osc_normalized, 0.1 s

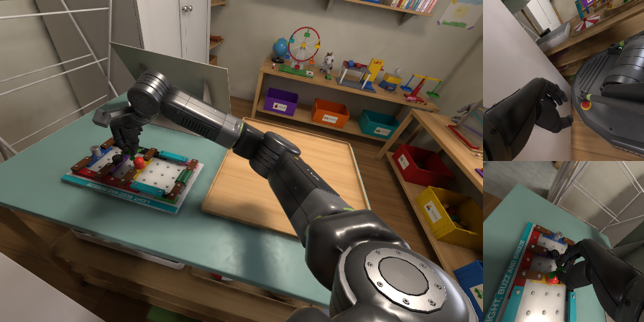R 653 -188 847, -1 1 -100, 97 26 -1, 4, tips 15 37 124, 24 56 125, 6 56 125, -10 42 56, -22 42 51. L 23 255 439, 5 -17 -99, -84 53 -13, 31, tips 15 -23 124, 21 -70 126, 4 -70 125, -12 -71 122, -28 -73 109. Base. Head -45 34. Camera 154 -63 1244, 46 -59 -66, -69 -71 14

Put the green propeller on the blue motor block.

[0.144, 0.088, 0.002, -0.003, -0.001, -0.071, 1.00, 0.000, 0.000, 0.000, 0.000, 0.000, 0.000, 0.000, 0.000, 0.000, 0.000, 0.000, 0.000, 0.000, 0.000, 0.000, 0.000, 0.000, 0.000, 0.000, 0.000, 0.000, 0.35, 0.000, 0.000, 0.000, 0.000, 0.000, 0.000, 0.000, 0.000, 0.000, 0.000, 0.000, 0.000, 0.000, 0.000, 0.000, 0.000, 0.000, 0.000, 0.000, 0.000]
